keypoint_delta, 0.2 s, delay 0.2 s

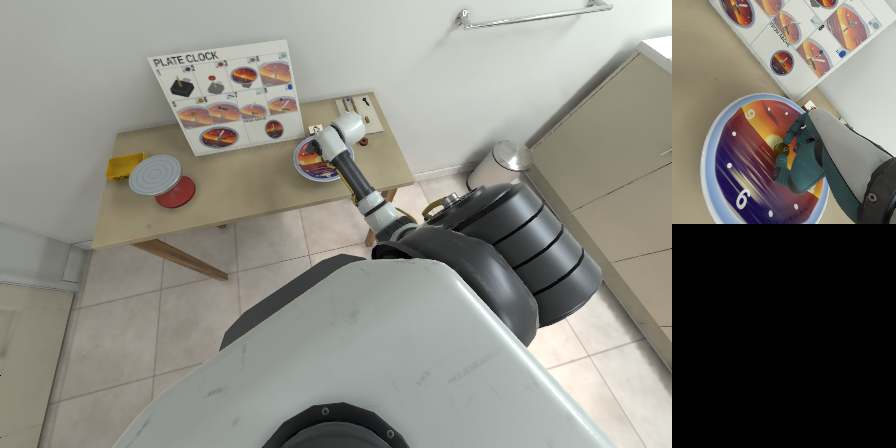R -40 616 539, -1 100 -1, -54 0 84, 8, tips 18 30 106, 18 63 108, 7 44 69, -10 41 61, -21 40 55. Base. Head -35 65. Camera 1505, 0 91 42, 100 0 0

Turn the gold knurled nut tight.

R501501497478501506522501496t500506497i501491496m500501496r500501498l500501497 B500500500 E501500
